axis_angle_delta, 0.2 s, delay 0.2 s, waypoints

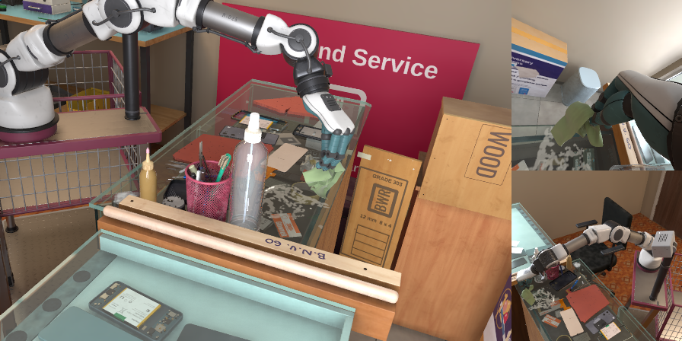R 935 441 1025, 7 -7 -99, 97 26 5, 0, tips 13 42 126, 22 51 126, 4 50 127, -13 47 121. Camera 1604 -86 1441, -77 42 -48, 43 90 10

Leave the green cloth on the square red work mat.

position: -1.6 -1.2 -1.1; thumb: 0.3 1.4 -0.4; index: -0.2 -0.9 -0.3; middle: 0.1 -0.6 -0.3; ring: 0.0 0.0 0.0
